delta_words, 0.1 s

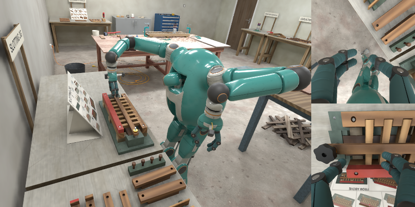R -238 587 1110, 0 100 1, 45 0 -89, 75, tips 0 -45 146, 12 47 147, -12 47 147. L 235 509 564, 0 100 0, -96 0 27, 25, tips 0 22 146, 12 -21 147, -12 -21 146. Base. Camera 721, 4 51 86, 100 -8 0

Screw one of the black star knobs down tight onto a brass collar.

R left 22 up 1 away 17 tipaway 0 open 2t500497500i500500500m500499500 L right 1 up 1 tipaway 0 close 1t500500500i500500500m500500500
